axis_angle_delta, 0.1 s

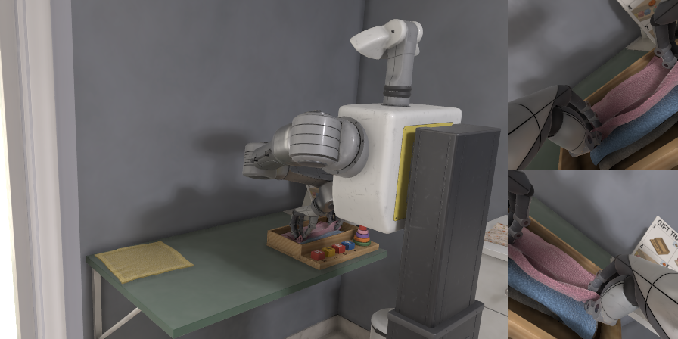R 536 -413 58, 15 0 -99, 99 -1 15, 3, tips 18 44 132, 25 63 136, 6 63 135, -11 60 132. L 536 -227 58, 15 0 -99, -99 0 -15, 3, tips 18 -44 132, 25 -63 135, 7 -64 135, -11 -59 131. Base. Camera -603 1005 669, 74 -64 -22, -65 -76 4

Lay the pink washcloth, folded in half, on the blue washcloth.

right position: -0.3 0.0 0.0; rotation: -0.09 1.00 0.00 0.8; gripper: 1.6; thumb: -0.2 -1.1 0.2; index: 0.0 0.4 0.0; middle: 0.0 0.3 0.0; ring: 0.0 0.7 0.0
left position: -0.2 -0.1 0.0; rotation: 0.20 0.98 0.01 0.9; gripper: 1.5; thumb: -0.2 1.0 0.2; index: -0.1 -0.4 0.0; middle: 0.0 -0.3 0.0; ring: 0.0 -0.8 0.0
base: 0.0 0.0 0.0
